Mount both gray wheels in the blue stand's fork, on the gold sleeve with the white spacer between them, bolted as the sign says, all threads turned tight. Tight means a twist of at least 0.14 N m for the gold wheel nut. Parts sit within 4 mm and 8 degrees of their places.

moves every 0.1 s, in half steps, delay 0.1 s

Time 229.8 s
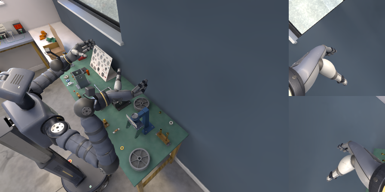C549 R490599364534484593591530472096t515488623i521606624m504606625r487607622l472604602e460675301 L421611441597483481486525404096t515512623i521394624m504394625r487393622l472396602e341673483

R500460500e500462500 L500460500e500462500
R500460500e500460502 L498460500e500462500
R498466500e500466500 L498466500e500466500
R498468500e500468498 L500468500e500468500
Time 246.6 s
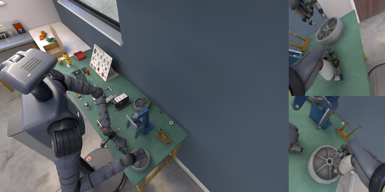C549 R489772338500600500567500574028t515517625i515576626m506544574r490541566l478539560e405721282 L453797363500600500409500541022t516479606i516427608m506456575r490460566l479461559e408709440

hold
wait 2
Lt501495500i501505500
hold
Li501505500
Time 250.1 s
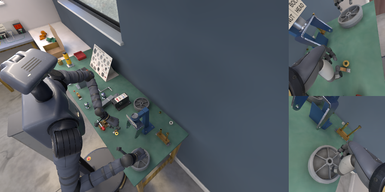C549 R489772338500600500567500574028t515517625i515576626m506544574r490541566l478539560e405721282 L435779404499600497403500523008t517471605i518440606m506455564r490458557l478459552e381691477

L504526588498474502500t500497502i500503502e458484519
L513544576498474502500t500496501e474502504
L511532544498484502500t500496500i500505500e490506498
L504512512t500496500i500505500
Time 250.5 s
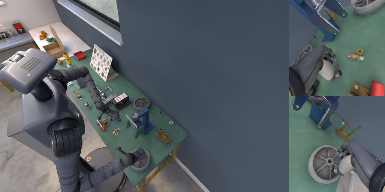C549 R489772338500600500567500574028t515517625i515576626m506544574r490541566l478539560e405721282 L436785422498600495400498506002t517467607i518442608m506457574r490460566l479461560e375689480

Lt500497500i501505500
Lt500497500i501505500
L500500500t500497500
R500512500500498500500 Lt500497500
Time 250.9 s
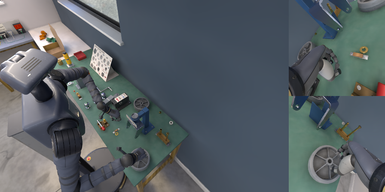C549 R489772338500600500567500574028t515517625i515576626m506544574r490541566l478539560e405721282 L436785422498600495400498505000t517462607i519449608m506456574r490460566l479461560e375689479

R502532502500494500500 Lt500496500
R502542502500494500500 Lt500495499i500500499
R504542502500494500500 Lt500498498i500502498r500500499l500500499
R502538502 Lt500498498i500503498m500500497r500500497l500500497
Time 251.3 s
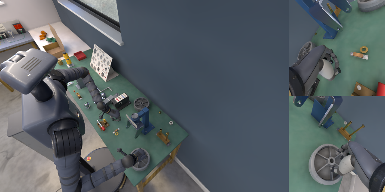C549 R490779339500600500565500576028t515517625i515576626m506544574r490541566l478539560e407721281 L436786422498600495400498505000t517460607i519448608m506456574r490460566l479461560e375689479

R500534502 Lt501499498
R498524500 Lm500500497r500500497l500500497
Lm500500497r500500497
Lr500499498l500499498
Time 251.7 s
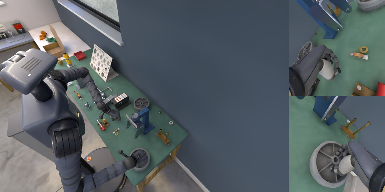C549 R490785339500600500564500577028t515517625i515576626m506544574r490541566l478539560e408721282 L436786422498600495400498505000t518461606i519449608m506456571r490460563l479461556e375689479

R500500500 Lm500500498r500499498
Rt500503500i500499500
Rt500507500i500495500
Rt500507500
